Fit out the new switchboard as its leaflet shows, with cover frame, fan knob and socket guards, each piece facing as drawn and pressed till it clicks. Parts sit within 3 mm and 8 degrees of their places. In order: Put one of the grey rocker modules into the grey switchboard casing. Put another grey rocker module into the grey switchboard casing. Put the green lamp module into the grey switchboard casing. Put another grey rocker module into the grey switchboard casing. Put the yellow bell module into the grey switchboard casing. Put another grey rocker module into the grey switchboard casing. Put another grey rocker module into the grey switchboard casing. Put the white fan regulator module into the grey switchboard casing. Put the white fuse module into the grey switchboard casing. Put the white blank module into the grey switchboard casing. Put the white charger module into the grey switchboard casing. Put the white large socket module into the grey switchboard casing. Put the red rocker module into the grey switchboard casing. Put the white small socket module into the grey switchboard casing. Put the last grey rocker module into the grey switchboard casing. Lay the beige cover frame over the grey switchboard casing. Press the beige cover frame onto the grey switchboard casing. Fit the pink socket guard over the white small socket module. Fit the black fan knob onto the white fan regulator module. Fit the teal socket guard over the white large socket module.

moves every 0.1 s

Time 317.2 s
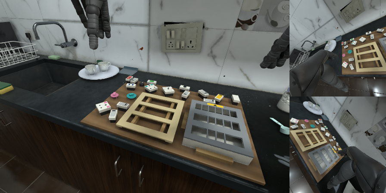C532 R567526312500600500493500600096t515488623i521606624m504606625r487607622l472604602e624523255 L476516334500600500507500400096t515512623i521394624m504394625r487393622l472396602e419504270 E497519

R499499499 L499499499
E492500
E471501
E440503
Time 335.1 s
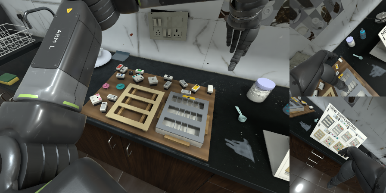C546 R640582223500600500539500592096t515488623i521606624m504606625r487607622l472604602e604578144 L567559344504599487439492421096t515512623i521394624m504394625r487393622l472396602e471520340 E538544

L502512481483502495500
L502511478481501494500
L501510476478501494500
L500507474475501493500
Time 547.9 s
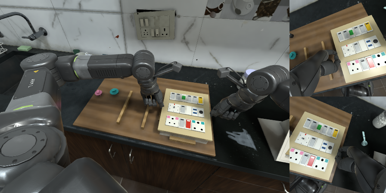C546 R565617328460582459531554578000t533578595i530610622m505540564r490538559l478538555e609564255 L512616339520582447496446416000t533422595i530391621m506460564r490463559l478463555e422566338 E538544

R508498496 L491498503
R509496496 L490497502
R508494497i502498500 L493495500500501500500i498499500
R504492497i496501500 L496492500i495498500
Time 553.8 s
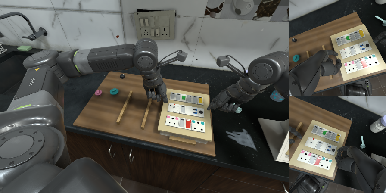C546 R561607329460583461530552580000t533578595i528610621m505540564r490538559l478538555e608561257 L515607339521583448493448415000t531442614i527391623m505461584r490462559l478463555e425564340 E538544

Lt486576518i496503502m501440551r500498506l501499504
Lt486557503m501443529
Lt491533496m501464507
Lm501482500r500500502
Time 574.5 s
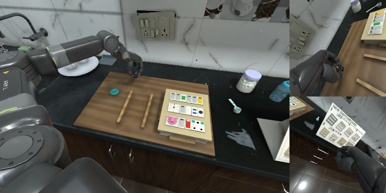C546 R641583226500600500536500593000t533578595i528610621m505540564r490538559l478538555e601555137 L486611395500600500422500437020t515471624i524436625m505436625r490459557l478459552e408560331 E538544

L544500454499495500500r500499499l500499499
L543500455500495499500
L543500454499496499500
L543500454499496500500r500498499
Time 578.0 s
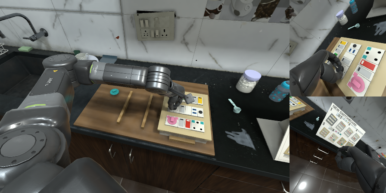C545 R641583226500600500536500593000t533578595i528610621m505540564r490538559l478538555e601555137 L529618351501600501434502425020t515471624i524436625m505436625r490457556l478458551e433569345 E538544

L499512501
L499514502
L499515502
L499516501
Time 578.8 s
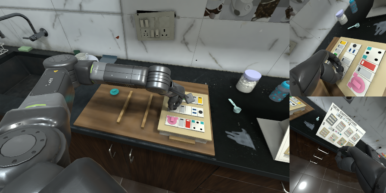C546 R641583227500600500536500593000t533578595i528610621m505540564r490538559l478538555e601555137 L529618351501600500434501425020t515472624i524437625m505438624r490457556l478458551e433569344 E538544

L499502501
hold
Li498508497
L499502501t501490498i499504499m500504499
L499501501t500501500i501500500m500500501
L499500501i500499500m500499500
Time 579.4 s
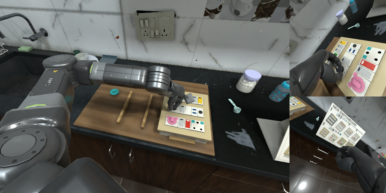C546 R641583226500600500536500593000t533578595i528610621m505540564r490538559l478538555e600555137 L529618351501600500434501425022t515473624i525436625m505436626r490457556l478458551e433569344 E538544

Lt500502500i500499500m500499500
Lt500502500i499498500m500498499
Lt500503500i500497500m500497500
L499496501t500504500i500495500m500494500r500501502l500501501
L500490501t500503500m501495500r500502506l501502505
L497485502500498500500r500502504l500502504
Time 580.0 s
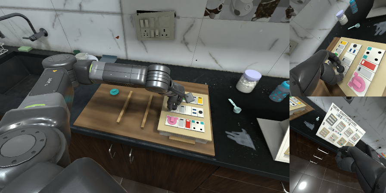C546 R641583226500600500536500593000t533578595i528610621m505540564r490538559l478538555e600555137 L529616351501600500434501425033t515477624i524430625m505430625r490458558l478459552e433569344 E538544

L493483504500496500500r500502506l501502505
L483486510500491500500r500501505l500501504
L472493515500485501500l501501504
L460498521499479500500l500500502
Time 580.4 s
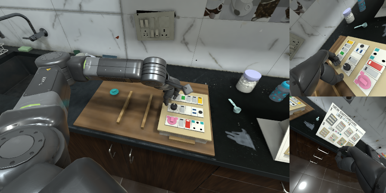C546 R641583226500600500536500593000t533578595i528610621m505540564r490538559l478538555e600555137 L522611354501600501443501418034t515478624i524429625m506429625r490460565l478461558e429566343 E538544

L450500526499474500500r500500501
L444500529500471501500r500500501l500500501e467490485
L443499530500470501500
L443499531500470501500
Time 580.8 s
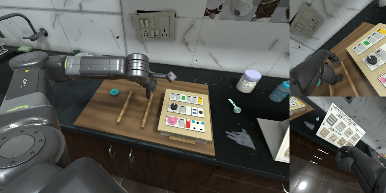C546 R641583226500600500536500593000t533578595i528610621m505540564r490538559l478538555e601555137 L501611365501600500479500402034t515478624i524429625m506429625r490460566l478461560e416563336 E538544

L442500531500469501500
L443500530500470501500
L443500530500470500500
L445505529500471501500
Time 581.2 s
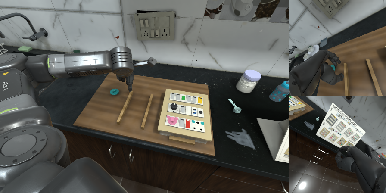C546 R641583226500600500536500593000t533578595i528610621m505540564r490538559l478538555e601555137 L477611376501600500522500403034t515478624i524429625m506429625r490460566l478461560e406560329 E538544

L449512527500473501500
L457519524500477501500
L467524518500482501500
L479523512500488501500
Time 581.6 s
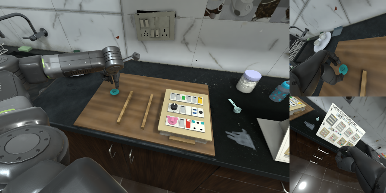C546 R641583226500600500536500593000t533578595i528610621m505540564r490538559l478538555e601555137 L459618385500600499553500415034t515478624i524429625m506429625r490460566l478461560e403560326 E538544

L490517506
L497509502501498500500
L500503501
hold
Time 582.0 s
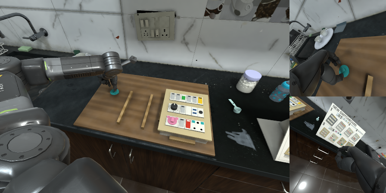C546 R641583226500600500536500593000t533578595i528610621m505540564r490538559l478538555e601555137 L456623387500600500558500418034t515478624i524429625m506429625r490460566l478461560e403561326 E538544

hold
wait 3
L501499500
L502500500
hold
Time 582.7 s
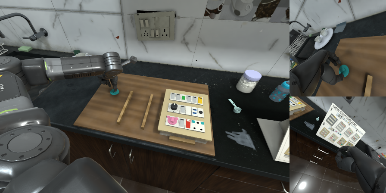C546 R641583226500600500536500593000t533578595i528610621m505540564r490538559l478538555e601555137 L456623386500600500558500418034t515478624i524429625m506429625r490460566l478461560e403561326 E538544

hold
hold
L500502501t500496500i500504500m500504500
L501505501499501500500
L501508501i500504500m500504500
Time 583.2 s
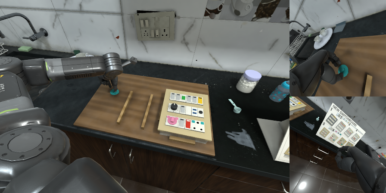C546 R641583226500600500536500593000t533578595i528610621m505540564r490538559l478538555e601555137 L456624387500600500557500418027t515475624i524433625m506433625r490460566l478461560e403561327 E538544

L501510501t500499500i499500500m501500500
L500510501t501492498i499504499m500503499r500500499l501500499
L500507501t500501500i499500500m500499500r499500500l501500500
L500504500t501494499i500504499m500504499r500500499l500500499
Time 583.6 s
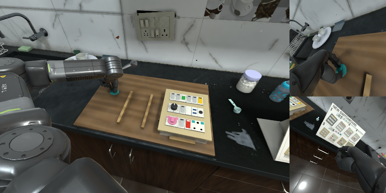C546 R641583226500600500536500593000t533578595i528610621m505540564r490538559l478538555e601555137 L456628387500600499557500418023t515472623i523435625m506434624r490460566l479461559e404562327 E538544

Lt500502501i500499501m500500501r500500501l500500501
Lt500497500i500501500m500502500r501500500l500499500
Lt501490498i500505499m500505499r500500497l500499498
Lt500502500i500499500m500499500r499500500l501500500
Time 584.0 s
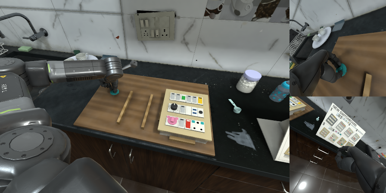C546 R641583226500600500536500593000t533578595i528610621m505540564r490538559l478538555e601555137 L456628386500600500557500418013t516466623i523438624m506438624r490460564l479460558e404562327 E538544

Lt499500501i500503501m500503501r500500501l500500501
Lt499501502m500503501
L501499501t500498501i500504500
L501500501t500496500i500506500m500505500
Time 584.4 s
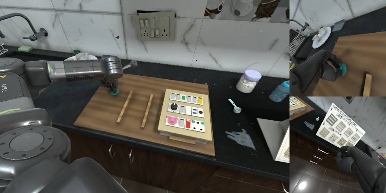C546 R641583226500600500536500593000t533578595i528610621m505540564r490538559l478538555e601555137 L456628386500600500557500418012t515467624i523440625m506440625r490460566l478461560e404562327 E538544

Lt500495500i500506500m500505500
Lt500497500i500506500m500505500
Lt500495499i500503499m500502499l500500499
Lt501486495i499506497m499505497r500500497l500500498
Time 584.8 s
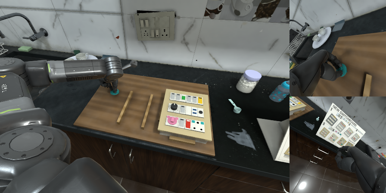C546 R641583226500600500536500593000t533578595i528610621m505540564r490538559l478538555e601555137 L456628387500600500557500418009t515467625i524443626m507443626r490460566l478461559e404562327 E538544

Lt503478491i498509496m499508495l501500497
Lt503477490i498510495m499510494r500500497
L501497500t503477491i498512495m499512494r500500497l501499497
L502491500500501500500
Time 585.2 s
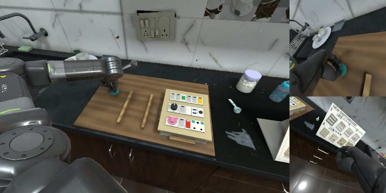C546 R641583226500600500536500593000t533578595i528610621m505540564r490538559l478538555e601555137 L456627386500600499557500418007t515464624i524443625m506443625r491460562l479460556e404562327 E538544

L507481497500504500500m500511495r500500497l500500498
L514471492500510500500i497512496r500500497l500500498
L525465485500518500500
L535463478500526500500r499499497l500499498
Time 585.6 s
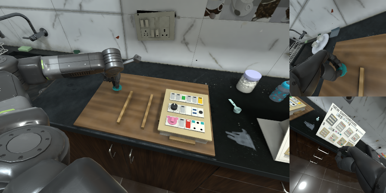C546 R641583226500600500536500593000t533578595i528610621m505540564r490538559l478538555e601555137 L464615382500600500541500409007t515465624i524443626m507443625r491460559l479460554e402560326 E538544

L544469473500532500500
L549479470499536500500
L553489468499538500500r500499499l500499498e506498507
L554496467500539499500
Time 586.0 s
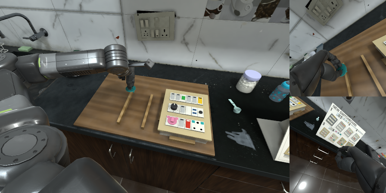C546 R641583226500600500536500593000t533578595i528610621m505540564r490538559l478538555e601555137 L484608370499600500491500400007t515465624i524443626m507443625r490459557l478458552e404559327 E538544

L554499467500540499500
L553501467499539500500r500499499
L554500467499539500500
L554501467499539499500
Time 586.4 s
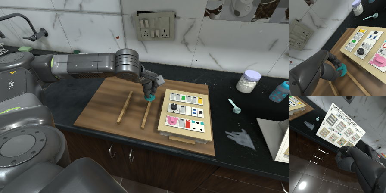C546 R641583226500600500536500593000t533578595i528610621m505540564r490538559l478538555e601555137 L506608356499600500439499420007t515465624i524443626m507443625r490458556l478458551e411562333 E538544

L554501467499540499500e528506518
L553501467499540499500e535505519
L553500468500539499500e540504520
L553500467499539499500
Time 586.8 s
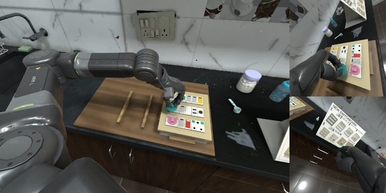C546 R641583226500600500536500593000t533578595i528610621m505540564r490538559l478538555e600555137 L528607343499600501406500465007t515465624i524443626m507443625r490458556l478458551e424563341 E538544

L552500468499538499500
L548502470499535499500
L540506475500530500500
L530512482500523500500
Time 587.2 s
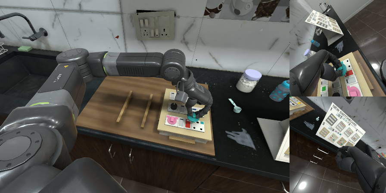C546 R641583226500600500536500593000t533578595i528610621m505540564r490538559l478538555e600555137 L546609331499600500401499511007t515465624i524443626m507443625r490458556l478458551e444566347 E538544

L519514488500515499500
L509512494500507499500
L502507498
hold
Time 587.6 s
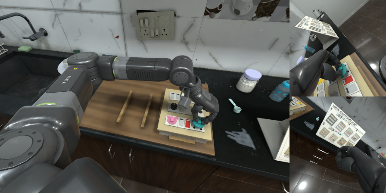C546 R641583226500600500536500593000t533578595i528610621m505540564r490538559l478538555e600555137 L550613329500600500402500521007t515465624i524443626m507443625r490458556l478458551e450569348 E538544

hold
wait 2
Lt504477491r500499500
L498500502
hold
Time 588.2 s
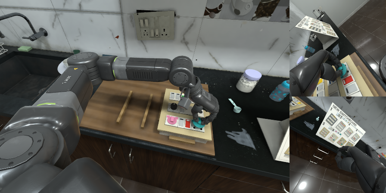C546 R641583226500600500536500593000t533578595i528610621m505540564r490538559l478538555e600555137 L550613329500600500402500521007t515465624i524443626m507443625r490457556l478458551e450569348 E538544

L498499501
L499499501500501500500
hold
hold
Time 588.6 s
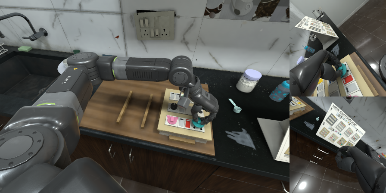C546 R641583226500600500536500593000t533578595i528610621m505540564r490538559l478538555e600555137 L550613329500600500402500521007t516465624i524443626m507443625r490457556l478458551e450569348 E538544

hold
L499500500499501499500
L499500499499501498500
L499501499500502498500
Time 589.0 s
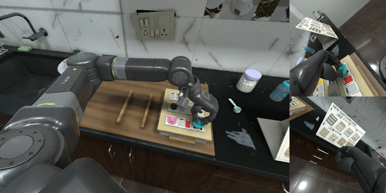C546 R641583226500600500536500593000t533578595i528610621m505540564r490538559l478538555e600555137 L550613329501600500403501523007t516465624i524443626m507443625r490457556l478458551e449570348 E538544

L499501499500502498500
L499502499
L499504500
L499505501
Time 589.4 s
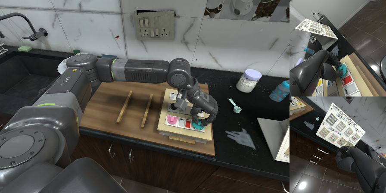C546 R641583226500600500536500593000t533578595i528610621m505540564r490538559l478538555e600555137 L550615328503600500403503524007t516465624i524443626m507443625r490457556l478458551e449571347 E538544

L499505501
L499505501
L499506501
L500505501
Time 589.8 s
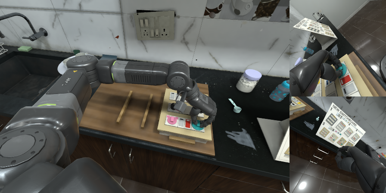C546 R641583226500600500536500593000t533578595i528610621m505540564r490538559l478538555e600555137 L550617328503600500403503524007t516465624i524443626m507443625r490457556l478458551e449572347 E538544

L500505500
L499507500
L499509501
L499511501
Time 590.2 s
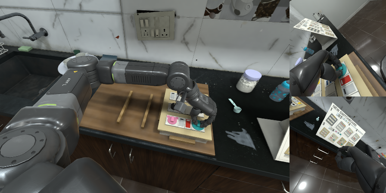C546 R641583226500600500536500593000t533578595i528610621m505540564r490538559l478538555e601555137 L550617329503600500403503524007t516465624i524443626m507443625r490457556l478458551e449572347 E538544

L499513501
L499515501t502477491
L500500502500500500500
hold
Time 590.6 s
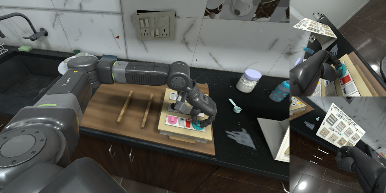C546 R641583226500600500536500593000t533578595i528610621m505540564r490538559l478538555e601555137 L550617329503600500403502524007t515465624i524443626m507443625r490457556l478458551e449572347 E538544

hold
hold
L500501501
hold
L500501501499500500500t502482493i498509496m499509496
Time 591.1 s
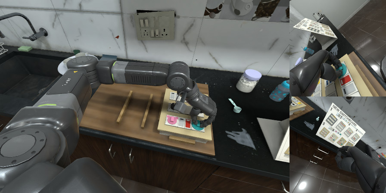C546 R641582226500600500536500593000t533578595i528610621m505540564r490538559l478538555e600555137 L550617329503600500403503524007t515465624i524443626m507443625r490457556l478458551e449572347 E538544

L500500501t501493498i499504499m499503499
L500499501t500501500i500499500m500499500
L499499501500501500500t500501500i500499500m500499500
Lt500501500i500498500m500498500
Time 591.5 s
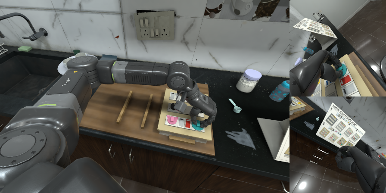C546 R641583226500600500536500593000t533578595i528610621m505540564r490538559l478538555e600555137 L550617328503600500403503524010t515467624i524442626m507442626r490457556l478458551e449572347 E538544

L499499501500500500500t500502500i500498500m500498500
Lt500505500i500494500m500494500r500501501l500500501
L500494501t500511500i500489500m500490500r500502503l500502504
L499488501t500514500i500485500m500485500r500501503l500501503
